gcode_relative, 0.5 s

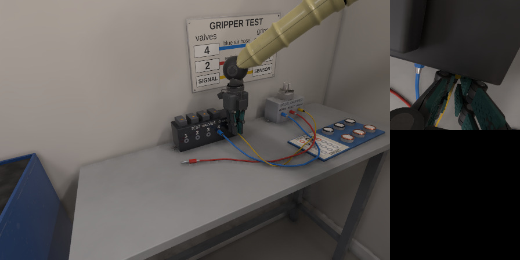R 789 -249 937, -3 1 -100, -38 -92 0, 11. Base. Camera 378 364 1311, 65 -62 -45, -71 -70 -8

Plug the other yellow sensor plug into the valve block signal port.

G91 G1 X0.0 Y0.0 Z0.0 A0.0 B-0.1 C0.0 S44.4
